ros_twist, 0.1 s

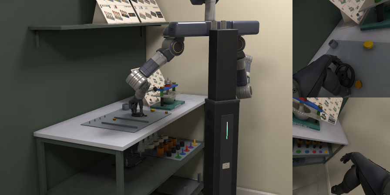R 354 -397 152, 0 0 -100, 100 0 0, 84, tips 15 -3 124, 23 96 125, 7 96 125, -10 40 66, -22 39 60. L 403 312 21, 0 0 -100, -99 -13 0, 77, tips 15 0 124, 24 -91 125, 6 -91 125, -10 -40 62, -21 -40 56. Base. Camera -1967 1197 644, 91 -36 -20, -37 -93 -1

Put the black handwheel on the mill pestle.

right_twist: {linear: {x: 0.000, y: 0.000, z: 0.000}, angular: {x: 0.00, y: 0.00, z: 0.00}}
right_gripper: {position: 0.084}
right_thumb: {thumb_x: 0.000, thumb_y: 0.000, thumb_z: 0.000}
right_index: {index_x: 0.000, index_y: 0.000, index_z: 0.000}
right_middle: {middle_x: 0.000, middle_y: 0.000, middle_z: 0.000}
right_ring: {ring_x: 0.000, ring_y: 0.000, ring_z: 0.000}
right_little: {little_x: 0.000, little_y: 0.000, little_z: 0.000}
left_twist: {linear: {x: -0.006, y: -0.003, z: 0.023}, angular: {x: 0.00, y: 0.00, z: 0.00}}
left_gripper: {position: 0.062}
left_thumb: {thumb_x: 0.000, thumb_y: 0.000, thumb_z: 0.000}
left_index: {index_x: 0.000, index_y: 0.000, index_z: 0.000}
left_middle: {middle_x: 0.000, middle_y: 0.000, middle_z: 0.000}
left_ring: {ring_x: 0.000, ring_y: 0.000, ring_z: -0.018}
left_little: {little_x: -0.004, little_y: 0.002, little_z: -0.015}
cmd_vel: {linear: {x: 0.000, y: 0.000}, angular: {z: 0.00}}
